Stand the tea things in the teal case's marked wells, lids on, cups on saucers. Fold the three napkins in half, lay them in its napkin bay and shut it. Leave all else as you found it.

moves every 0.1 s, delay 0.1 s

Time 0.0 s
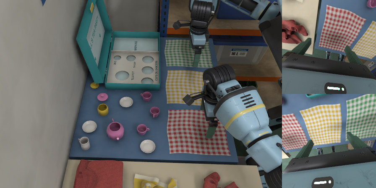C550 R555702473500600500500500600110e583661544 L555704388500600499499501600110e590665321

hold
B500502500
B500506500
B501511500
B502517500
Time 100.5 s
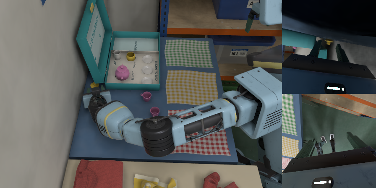C550 R637702523500600500591500542110e712662528 L447736459477539589403500476048e512684362

hold
hold
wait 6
L500500502
L499501504
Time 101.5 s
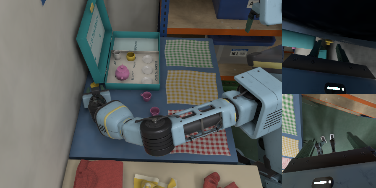C550 R637702523500600500591500542110e712662528 L447736459477539589403499475048e512684362

L499502505500501501500
L499502505
L499501505
L499500506
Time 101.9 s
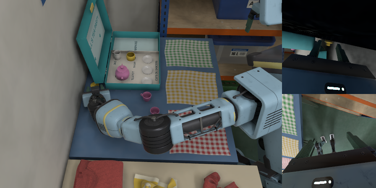C550 R637702523500600500591500542110e712662528 L446737461478539590403499476048e511685364

L498500506
L498500505
L499501505
L499501506
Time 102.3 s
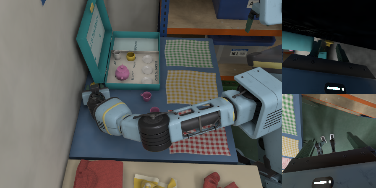C550 R637702523500600500591500542110e712662528 L446737464478539590403499476048e510685366

L499500506
L499500505
L498500505
L499500505
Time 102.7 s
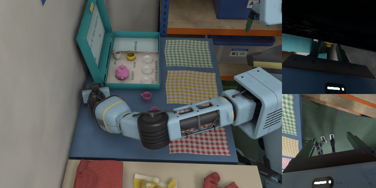C550 R637702523500600500591500542110e712662528 L445737466478539589403499476048e509685368

L500500504
L500500502
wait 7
L499500501
L499501502500500500497
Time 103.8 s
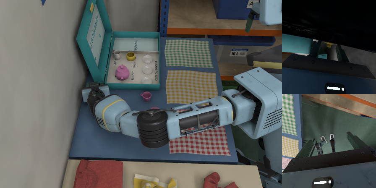C550 R637702523500600500591500542110e712662528 L445737468478539590403499476048e509686370

L499501502
L499500501500500500497
hold
L500500500500500500497
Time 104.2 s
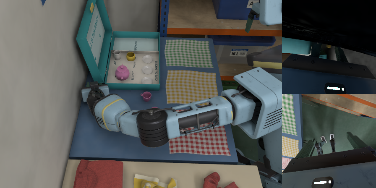C550 R637702523500600500591500542110e712662528 L445737468478539590403499476042e509686370

hold
L500500500500500500497
hold
hold
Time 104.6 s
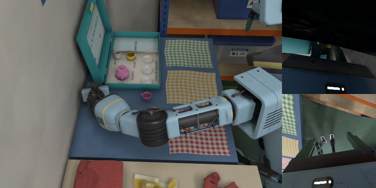C550 R637702523500600500591500542110e712662528 L445737468478539590403499476038e509686370

hold
hold
L500500500500500500497
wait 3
L502499495
L503499490
L503498487
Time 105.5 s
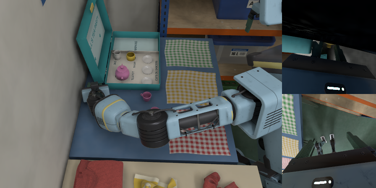C550 R637702523500600500591500542110e712662528 L445737467478539589403499476037e509686370

L503498489500500500500
L502498489
L503498489
L503497488
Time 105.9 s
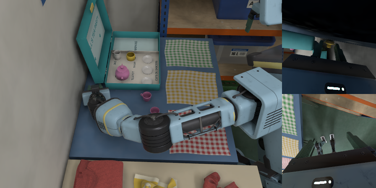C550 R637702523500600500591500542110e712662528 L446736462477539589403499476037e511685365

L504496488
L504494488501500499500
L505490488502501499500
L509485488502502499500
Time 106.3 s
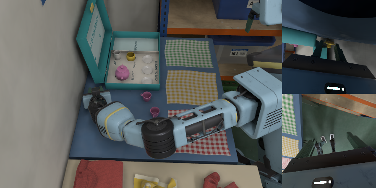C550 R637702523500600500591500542110e712662528 L448734456478538590403499476037e513684360

L512481489503502498500
L515479494504502498500e509498481
L518478499505502498500e508499484
L520477502505502497500e509499485
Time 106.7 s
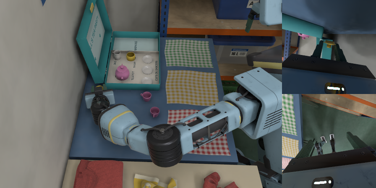C550 R637702523500600500591500542110e712662528 L454725453481534592402503479037e516682352

L521479502504502497500
L522481502504502498500
L524483502504502498500
L525485503504502497500
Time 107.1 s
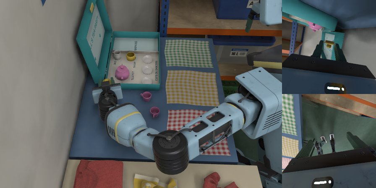C550 R637702523500600500591500542110e712662528 L463716454484528595402507482037e520681346

L525487504505502498500
L524490504504502498500
L521493504503502498500
L517494504503502499500
